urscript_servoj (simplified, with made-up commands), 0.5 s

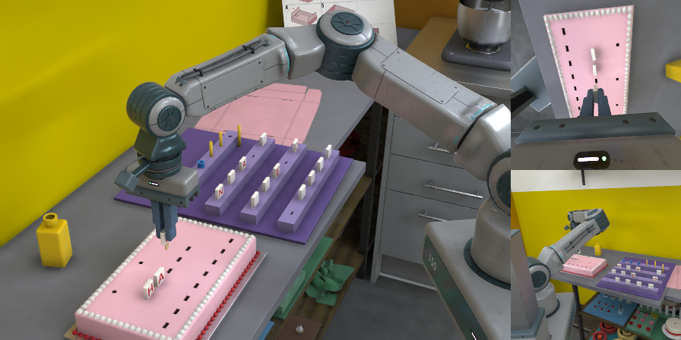R joints -128 -70 -100 86 -69 83 -29, 626 -110 134, 0 0 -100, 86 -50 0, 7. Torso joints 463. Base. Camera 599 847 804, -11 -86 -50, -99 13 0
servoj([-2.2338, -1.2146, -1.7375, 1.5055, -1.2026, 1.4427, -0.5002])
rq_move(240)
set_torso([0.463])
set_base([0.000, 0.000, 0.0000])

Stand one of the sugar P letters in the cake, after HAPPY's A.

servoj([-2.2319, -1.2233, -1.7739, 1.5213, -1.2097, 1.4018, -0.4991])
rq_move(246)
